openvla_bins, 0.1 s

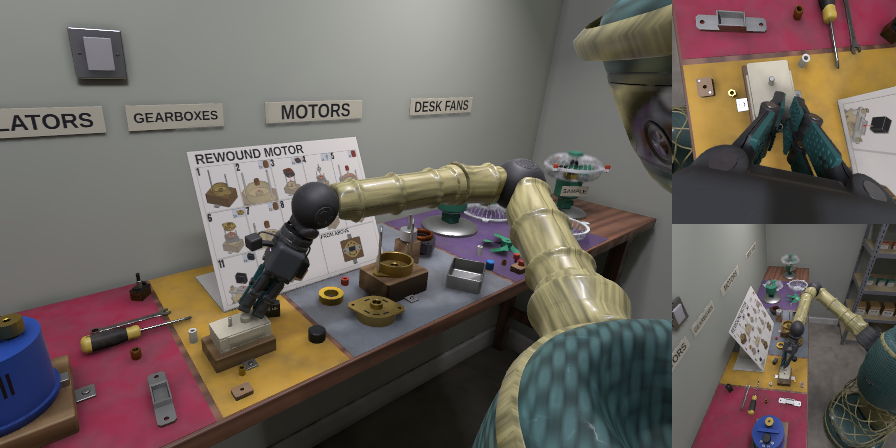R -159 155 784, -53 82 23, -18 -37 91, 10. Camera 518, 2 -93 -35

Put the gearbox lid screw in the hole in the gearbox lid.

128 128 128 128 128 128 57
